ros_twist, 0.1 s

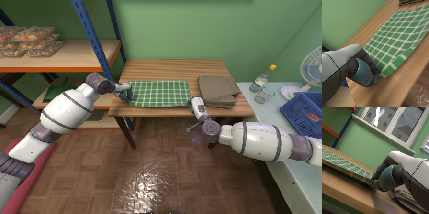R 688 -187 815, 70 10 -71, 71 3 70, 0, tips 20 52 153, 30 63 155, 5 61 154. L 728 222 811, 1 0 -100, -90 43 0, 0, tips 22 -45 154, 30 -64 155, 9 -64 155. Base. Head 0 52. Camera 211 0 1386, 62 0 -78, 0 -100 0

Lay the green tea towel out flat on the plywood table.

right_twist: {linear: {x: -0.007, y: -0.001, z: -0.002}, angular: {x: 0.00, y: 0.00, z: 0.00}}
right_gripper: {position: 0.000}
right_thumb: {thumb_x: 0.000, thumb_y: 0.000, thumb_z: 0.000}
right_index: {index_x: 0.000, index_y: 0.000, index_z: 0.000}
right_middle: {middle_x: 0.000, middle_y: 0.000, middle_z: 0.000}
left_twist: {linear: {x: -0.003, y: -0.002, z: 0.005}, angular: {x: 0.00, y: 0.07, z: 0.00}}
left_gripper: {position: 0.000}
left_thumb: {thumb_x: 0.000, thumb_y: 0.000, thumb_z: 0.000}
left_index: {index_x: 0.000, index_y: 0.000, index_z: 0.000}
left_middle: {middle_x: 0.000, middle_y: 0.000, middle_z: 0.000}
cmd_vel: {linear: {x: 0.000, y: 0.000}, angular: {z: 0.00}}
head: {pan: 0.00, tilt: 0.00}
